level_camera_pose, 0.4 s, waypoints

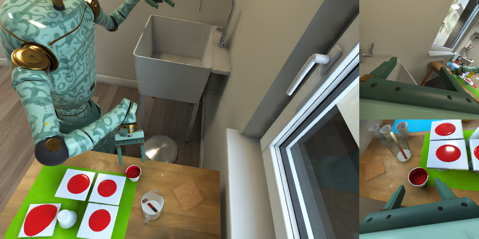R -99 771 392, 17 70 -70, -97 0 -23, 76. L -24 496 1211, 68 7 -73, -72 -13 -68, 110. Camera 849, 9 77 63, 99 -12 0
R475693348517570430403500477076 L494624553568507427428487432110

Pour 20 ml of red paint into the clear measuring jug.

R477700342517570430403500477073
